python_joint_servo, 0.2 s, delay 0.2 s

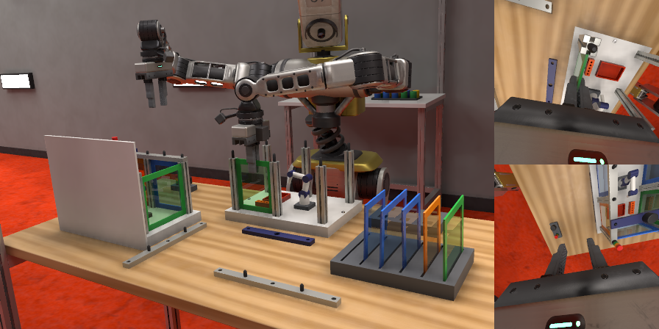R joints 117 74 -88 98 -78 116 -58, 379 -401 315, 0 0 -100, 100 -9 0, 39. L joints 98 4 -99 79 -80 83 -21, 442 -50 151, 0 -1 -100, -100 8 0, 2. Torso joints 415. Base. Camera 1549 579 477, -84 -49 -24, -49 87 -7
right.servo_j([2.038, 1.286, -1.543, 1.715, -1.358, 2.017, -1.005])
right.gripper.move(0.039)
left.servo_j([1.715, 0.063, -1.724, 1.376, -1.395, 1.455, -0.361])
left.gripper.move(0.002)
torso.move(0.415)
base.move(0.000, 0.000, 0.000)

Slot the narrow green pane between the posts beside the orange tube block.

right.servo_j([2.037, 1.285, -1.544, 1.714, -1.358, 2.017, -1.005])
left.servo_j([1.709, 0.064, -1.729, 1.376, -1.400, 1.448, -0.353])
left.gripper.move(0.017)
base.move(0.000, 0.000, 0.001)
